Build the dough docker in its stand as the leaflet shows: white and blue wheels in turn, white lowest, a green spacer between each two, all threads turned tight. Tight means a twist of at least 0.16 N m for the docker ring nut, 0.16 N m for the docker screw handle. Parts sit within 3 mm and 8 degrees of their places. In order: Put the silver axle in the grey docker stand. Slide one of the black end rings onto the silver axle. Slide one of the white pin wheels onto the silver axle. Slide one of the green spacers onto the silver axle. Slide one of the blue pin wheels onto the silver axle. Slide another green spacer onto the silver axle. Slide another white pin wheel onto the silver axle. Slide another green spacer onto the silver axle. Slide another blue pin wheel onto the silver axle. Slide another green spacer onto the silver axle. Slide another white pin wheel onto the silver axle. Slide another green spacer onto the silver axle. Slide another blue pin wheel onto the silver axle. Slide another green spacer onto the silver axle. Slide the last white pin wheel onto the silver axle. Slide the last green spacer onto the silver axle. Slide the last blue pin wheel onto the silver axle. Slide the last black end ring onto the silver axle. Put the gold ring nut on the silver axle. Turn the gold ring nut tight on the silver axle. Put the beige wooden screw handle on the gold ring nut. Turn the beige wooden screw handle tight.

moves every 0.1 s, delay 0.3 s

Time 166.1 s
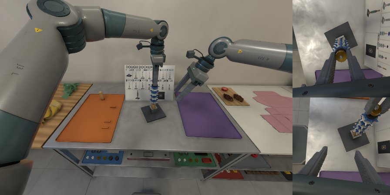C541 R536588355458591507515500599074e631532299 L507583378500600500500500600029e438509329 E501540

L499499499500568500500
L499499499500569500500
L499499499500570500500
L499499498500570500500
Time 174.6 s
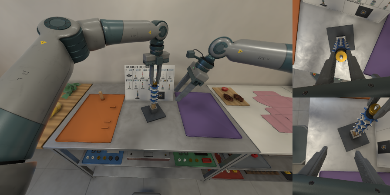C541 R536588355458591507515500599074e631531299 L507583378500600500598500517028e434518332 E501540

L498499499500570501500
L498499499500570501500
L498499499500570500500
L498499499500570500500
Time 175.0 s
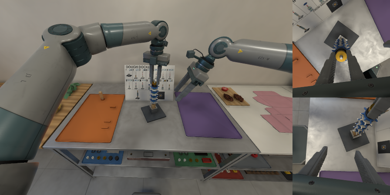C541 R536588355458591507515500599074e631531299 L507583378500600500579500438028e434522334 E501540

L498499499500571501500
L499499498501570501500
L499499498501570501500
L499499498500570500500
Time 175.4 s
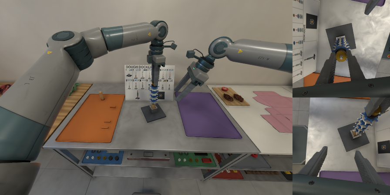C541 R536588355458591507515500599074e631531299 L507583378500600500507500400028e434526335 E501540

L498499499500570500500e502507502
L498499499500570501500
L499499499500570501500
L499499499500570501500
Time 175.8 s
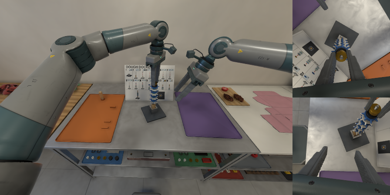C541 R536588355458591507515500599074e631531299 L507584378500600500430501428028e433529336 E501540

L499499499500570501500
L498499499500569501500
L498499498501559501500
L498499498501546501500
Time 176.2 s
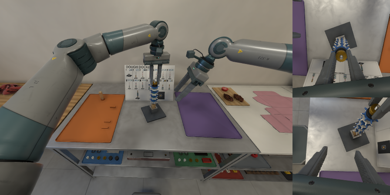C541 R536588355458591507515500599074e631531299 L507584378501600500400501503028e434531337 E501540

L498499499501527501500
L498499499500513501500
hold
hold
